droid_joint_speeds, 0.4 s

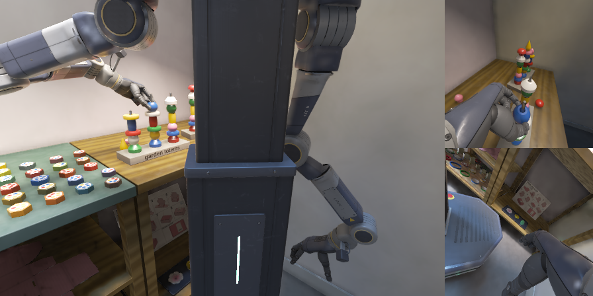R joints -6 7 124 45 3 -77 -168, 103 -288 546, 0 0 -100, 65 76 0, 96, tips 15 -12 123, 21 106 124, 4 106 125, -13 107 122, -28 104 102. L joints 88 70 -90 97 114 -57 -2, 442 262 1034, -15 -65 -74, -98 22 0, 24, tips 15 -19 124, 15 -71 125, 6 -45 63, -10 -43 56, -22 -42 51. Torso joints 642. Base. Camera -475 50 1172, 94 -7 -32, -7 -100 1

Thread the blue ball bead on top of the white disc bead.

[0.00, 0.00, 0.00, 0.00, 0.00, 0.00, 0.00, 0.00, 0.000, 0.000, 0.000, 0.000, 0.000, 0.000, 0.000, 0.000, 0.000, 0.000, 0.000, 0.000, 0.000, 0.000, 0.000, 0.00, 0.00, 0.05, -0.10, 0.05, -0.09, -0.08, 0.68, 0.000, 0.029, 0.003, -0.002, -0.033, 0.003, 0.000, 0.000, 0.000, 0.001, 0.000, 0.003, 0.000, 0.000, 0.000, 0.000, 0.000, 0.000, 0.000]
